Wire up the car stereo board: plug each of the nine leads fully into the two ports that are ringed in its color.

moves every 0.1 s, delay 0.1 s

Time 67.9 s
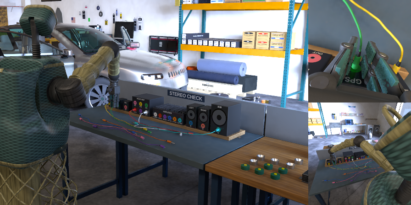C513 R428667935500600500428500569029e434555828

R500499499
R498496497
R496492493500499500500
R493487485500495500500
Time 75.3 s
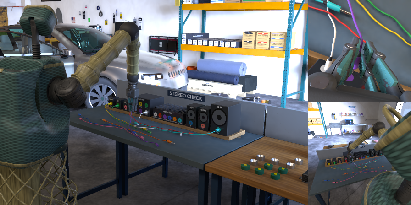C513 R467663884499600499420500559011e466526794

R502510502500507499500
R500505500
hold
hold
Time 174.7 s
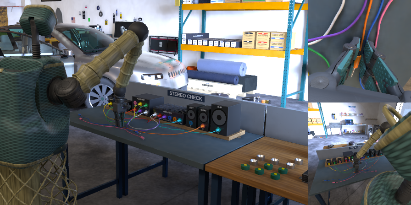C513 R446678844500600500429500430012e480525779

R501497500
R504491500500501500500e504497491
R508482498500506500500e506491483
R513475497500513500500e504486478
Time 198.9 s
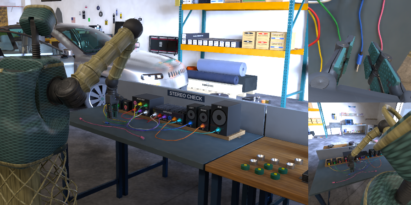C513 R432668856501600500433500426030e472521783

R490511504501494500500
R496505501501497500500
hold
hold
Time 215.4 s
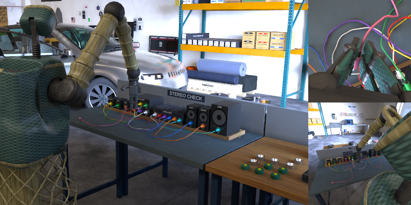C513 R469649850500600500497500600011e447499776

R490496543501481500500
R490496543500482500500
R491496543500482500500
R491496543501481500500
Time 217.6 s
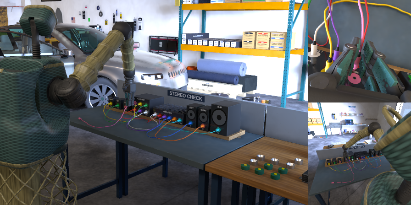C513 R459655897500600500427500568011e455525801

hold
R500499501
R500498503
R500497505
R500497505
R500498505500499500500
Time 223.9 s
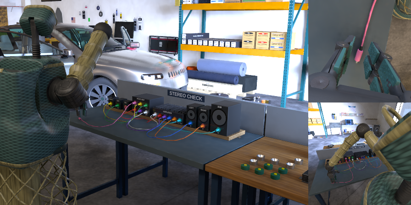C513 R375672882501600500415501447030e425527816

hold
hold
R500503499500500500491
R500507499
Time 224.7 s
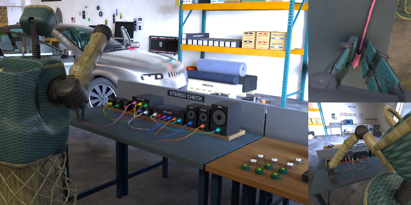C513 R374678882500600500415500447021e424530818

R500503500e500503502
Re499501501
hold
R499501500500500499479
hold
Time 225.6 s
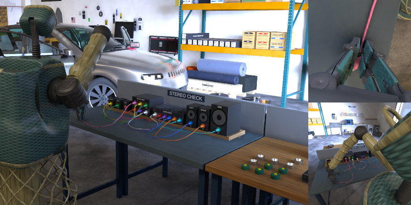C513 R375679882501600500415501447011e423532819

R503496501
R507491503500502500500
R514483507500507501500
R521477510500513500500
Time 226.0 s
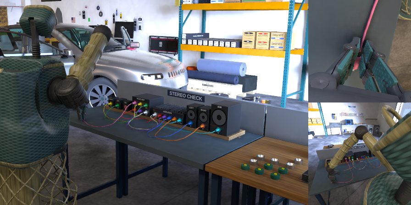C513 R376677882501600500415501448011e424531818

R528475514499517500500
R532477516499519500500e517493490
R536481518500519500500e517495491
R538484519501519500500e514496493
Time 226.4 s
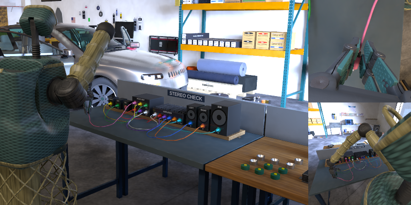C513 R387667888500600499405500469011e430526813

R538486519500519500500e512498495
R538487519500519499500e510500496
R538488519500519499500
R539488519500519499500
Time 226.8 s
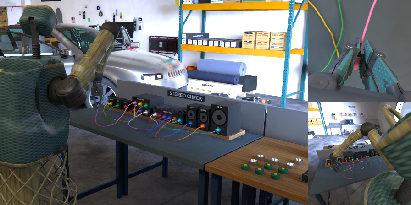C513 R404661896500600500400500498011e436526811

R538488519500519500500
R538489518501519500500
R538490519501519499500
R538492519500519499500
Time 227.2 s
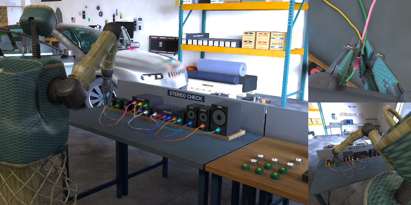C513 R421656905500600500404500527011e440527810

R536503518500518499500e508515507
R532516516500518499500
R522528511500518500500
R511531507501516500500
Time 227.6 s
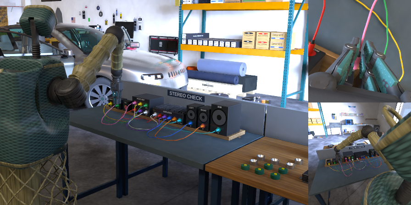C513 R437657913500600499415501553011e443533813

R503525503501511499500
R500515500501507499500
R500507499
hold
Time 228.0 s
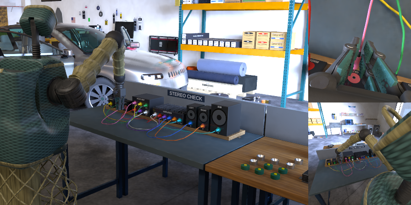C513 R440668915500600500427500568011e442539818

hold
hold
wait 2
R500499501
R500498503
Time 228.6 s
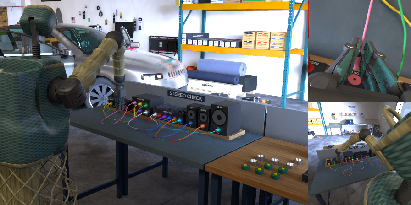C513 R440668914500600500427500568011e442539818

R500498505
R501498505
R501498505
R501498506
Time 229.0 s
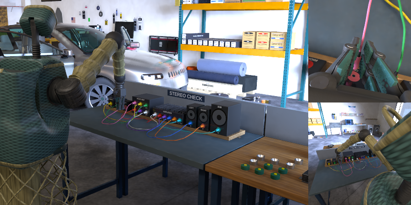C513 R441667916500600500427500568011e442540818

R501498505
R501499504
R502500504
R503500504
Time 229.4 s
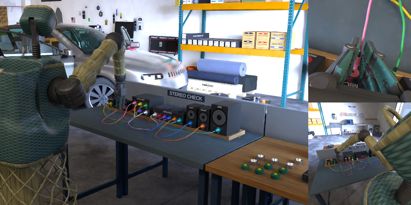C513 R441667919500600500427500568011e442542819

R504500503
R504500503
R504499504
R504500505
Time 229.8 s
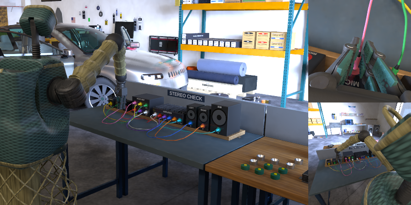C513 R442667920500600500427500568011e442543820

R505500506
R506500507
R506500507
R506500507
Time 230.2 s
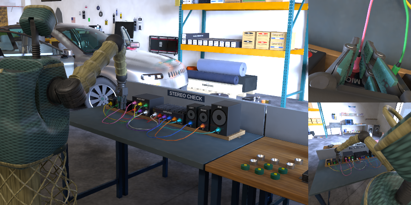C513 R443667921500600499427501568011e442545820

R508500509
R509500510
R511500512
R501502502500500500500
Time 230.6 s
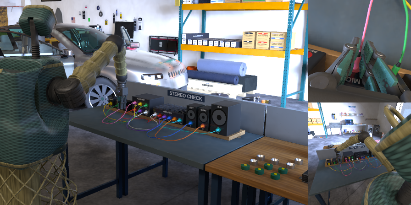C513 R443667921499600498427501568011e442546821

R501501502501500499500
hold
R502501502
hold
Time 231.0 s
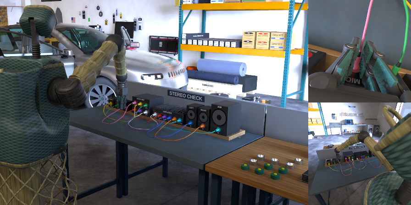C513 R443667921500600498427501568011e442545821

hold
R502500502501500500500
R501500500
R499500499
R499500498501500499500
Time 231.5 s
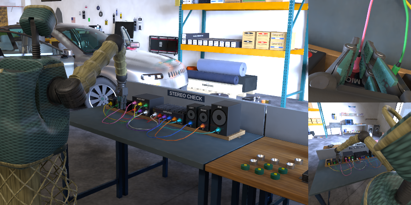C513 R443667921500600499427500568011e442544820

hold
hold
R500499500500500500500
hold
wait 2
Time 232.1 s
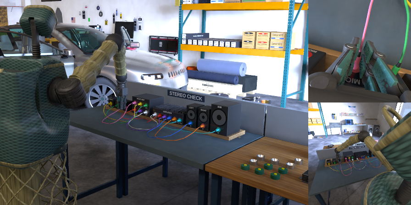C513 R443667921500600500427500568011e442544820

R500499499500500500519
hold
hold
R499500500
hold
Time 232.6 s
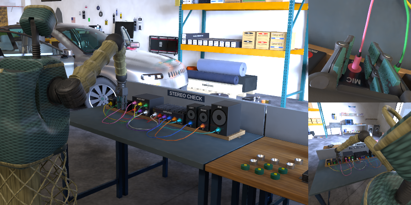C513 R443667920500600500427500568030e442544820

R498497499
R497492497
R495483495
R493475493
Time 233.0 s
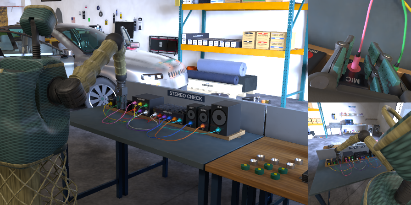C513 R443665920500600500427500568030e441542819

R490468489
R486463485
R482461481499500501500
R480462479e495468478
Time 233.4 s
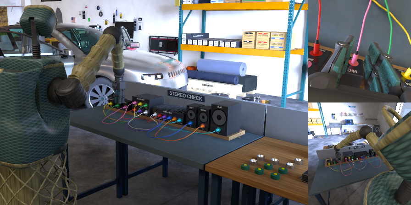C513 R438652915501600500427500568030e439531813

R483467481e495472480
R486474484e495478483
R489483489
R493489494
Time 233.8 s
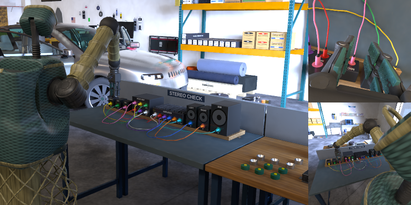C513 R431638907500600500427500568030e436518805

R497495497
hold
hold
hold
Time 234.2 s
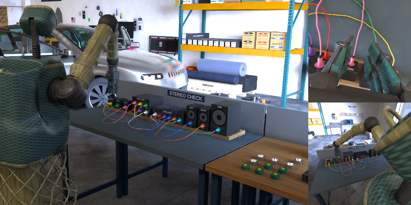C513 R429635905500600500427500568030e435516803

hold
hold
hold
hold
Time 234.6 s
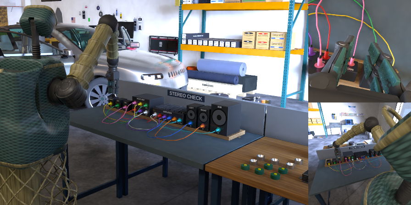C513 R429635905500600499427500568030e435516803

hold
hold
hold
hold
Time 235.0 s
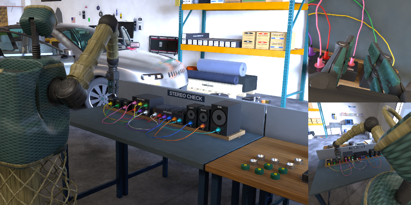C513 R429635905500600499427500568030e435516803

done
